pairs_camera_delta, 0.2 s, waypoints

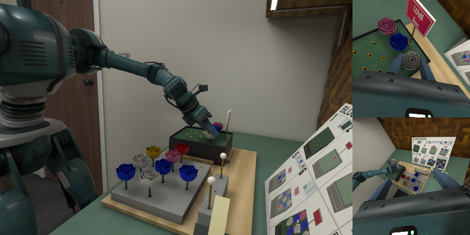R -194 -247 274, 80 45 39, 24 35 -91, 110. L 124 50 691, 61 68 41, 37 21 -91, 43. Base. Camera 322, 4 -97 -23

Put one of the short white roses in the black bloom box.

R: position x=+0 y=+0 z=+0 | L: position x=+0 y=+2 z=+0 rotation rx=+0.2 ry=+0.5 rz=+0.5 grip=+10 | base forward=+0 left=+0 turn_left=+0.0
